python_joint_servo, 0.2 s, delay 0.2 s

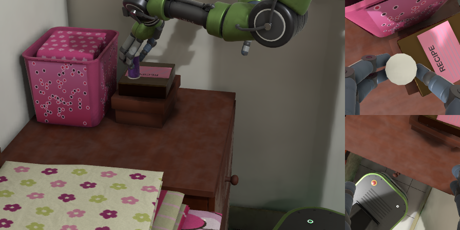R joints -23 -8 116 46 -104 68, 380 14 264, 25 29 -92, 76 -65 1, 126, tips 0 -75 146, 12 74 147, -12 74 147. L joints 1 9 86 43 -81 72, 607 153 206, 41 -4 -91, -11 -99 -1, 28, tips 0 22 145, 12 -23 146, -12 -23 146. Torso joints 638. Camera -257 1325 798, 47 -75 -47, -84 -54 0
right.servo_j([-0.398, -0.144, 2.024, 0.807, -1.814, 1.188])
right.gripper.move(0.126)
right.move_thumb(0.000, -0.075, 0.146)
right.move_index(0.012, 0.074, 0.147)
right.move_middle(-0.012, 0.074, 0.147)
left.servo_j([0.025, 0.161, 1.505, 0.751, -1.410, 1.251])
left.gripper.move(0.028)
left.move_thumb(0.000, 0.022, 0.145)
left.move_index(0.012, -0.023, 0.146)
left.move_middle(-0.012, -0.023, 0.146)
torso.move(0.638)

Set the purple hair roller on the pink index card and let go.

left.servo_j([-0.139, 0.256, 1.389, 0.766, -1.397, 1.223])
left.gripper.move(0.014)
left.move_thumb(0.000, 0.014, 0.141)
left.move_index(0.012, -0.015, 0.144)
left.move_middle(-0.012, -0.014, 0.144)
